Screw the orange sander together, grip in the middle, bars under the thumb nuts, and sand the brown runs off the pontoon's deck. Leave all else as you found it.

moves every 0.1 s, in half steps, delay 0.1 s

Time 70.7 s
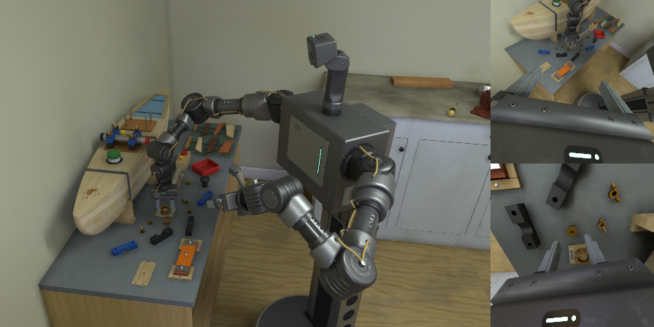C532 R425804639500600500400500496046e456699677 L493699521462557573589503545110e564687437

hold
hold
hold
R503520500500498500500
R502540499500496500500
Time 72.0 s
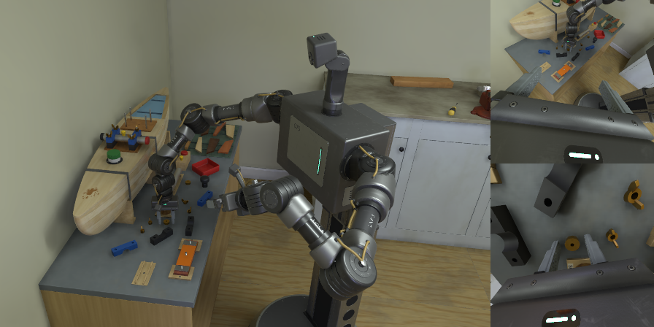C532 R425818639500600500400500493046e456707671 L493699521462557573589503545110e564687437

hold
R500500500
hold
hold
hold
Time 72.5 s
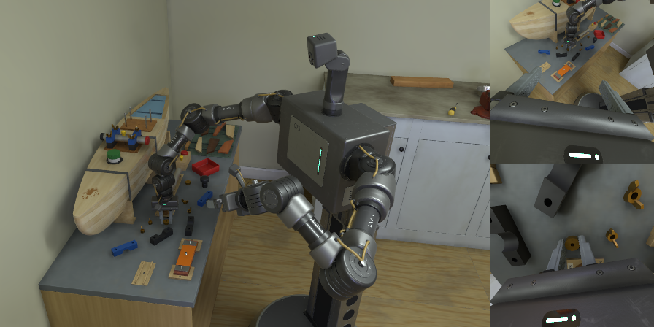C532 R425818639500600500400500493025e456707671 L493699521462557573589503545110e564687437

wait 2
R500482500
R500462500
R500436500
R503418498500498500500
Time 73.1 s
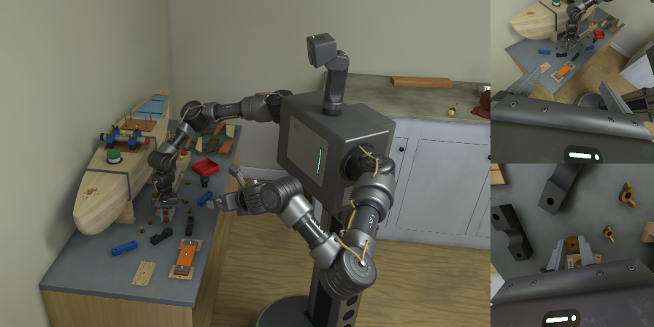C532 R425813639500600500400500493025e456705673 L493699521462557573589503545110e564687437

R513412488500490500500
R524416472500478500500
R543436446500458500500e488460494
R559458425502440499500
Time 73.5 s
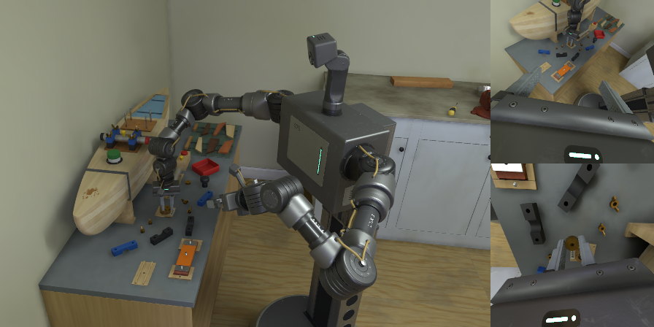C532 R428795635499600500402499482025e456695679 L493699521462557573589503545110e564687437

R571480408502430499500
R576494404500428497500
R573504407499428498500
R567510416500434500500
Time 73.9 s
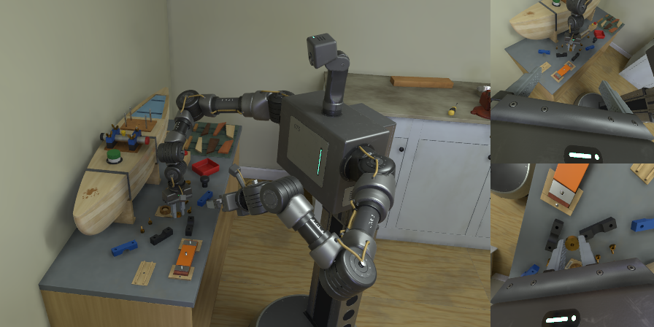C532 R443792616500600500423500436025e452693670 L493699521462557573589503545110e564687437

R551526438500450500500
R534542458499468498500
R517542480499484498500
R507532492
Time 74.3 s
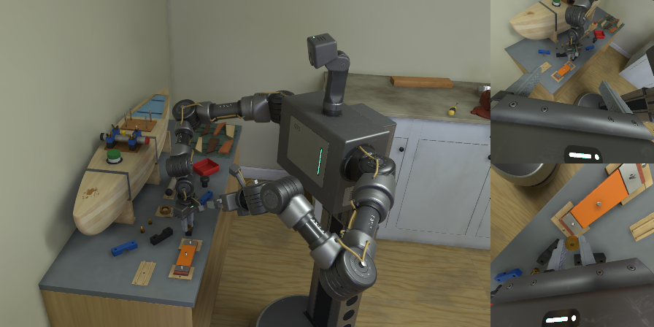C532 R453798604500600500447500415025e449697657 L493699521462557573589503545110e564687437

R502520499500498500500
R500510500
hold
hold
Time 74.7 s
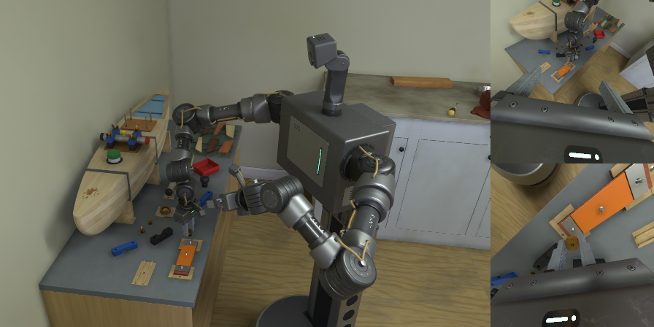C532 R453802604500600500448500414025e450700655 L493699521462557573589503545110e564687437

R500500500
hold
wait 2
R503512498
R505524494
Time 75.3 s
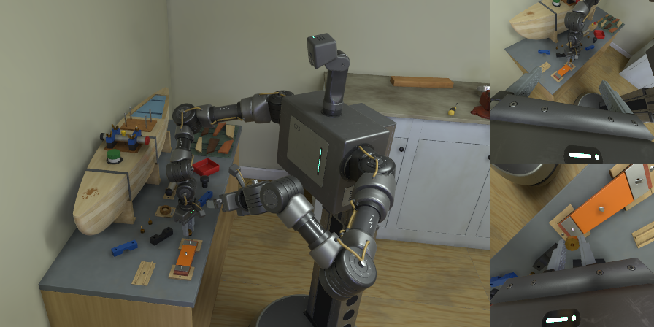C532 R453802604500600500448500414025e450701655 L493699521462557573589503545110e564687437

R507528492
R505522494
R503518498
R502514499
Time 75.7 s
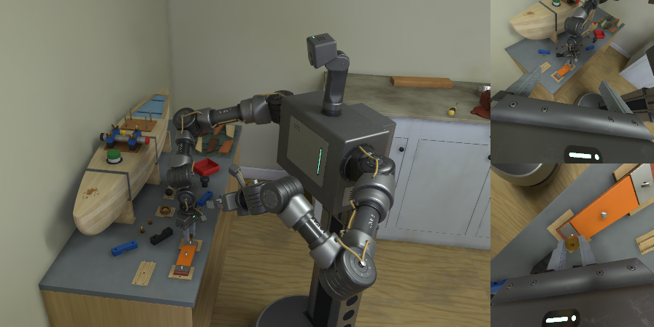C532 R454807602500600500448501414025e450704653 L493699521462557573589503545110e564687437

R500510500
R500508500
R500508500
R500510500
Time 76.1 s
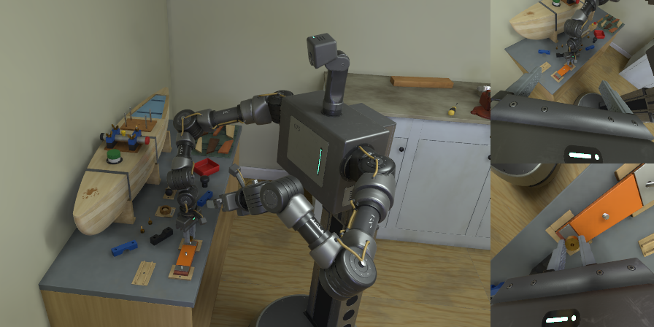C532 R454809602500600500448500414025e451706653 L493699521462557573589503545110e564687437

R500514500
R501514502
hold
hold
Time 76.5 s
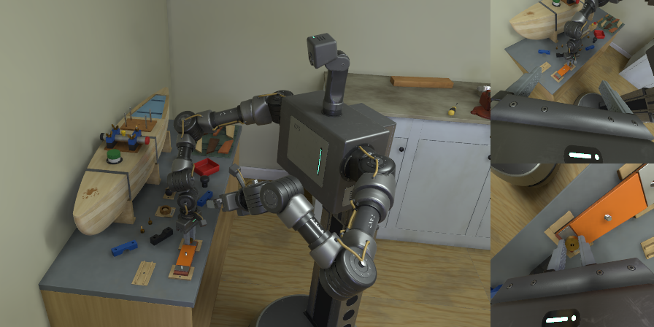C532 R454812602500600500448500414024e451707652 L493699521462557573589503545110e564687437

hold
R501504502500544500500
R501504502500588500500
R501504502500606500500
R501504502500610500500
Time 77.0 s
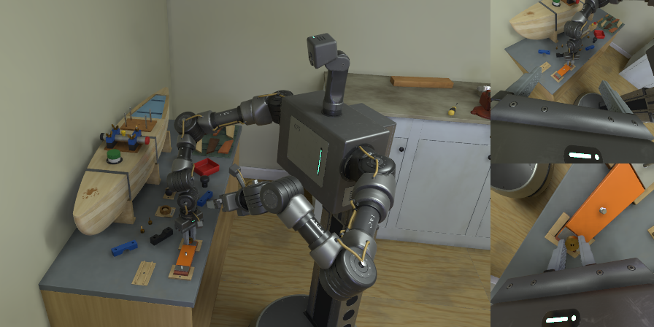C532 R454812602500600500426500433024e452709653 L493699521462557573589503545110e564688437

R501504502500610500500
R501504502500610500500e509518506
R501504502500610500500
R501504502500610500500
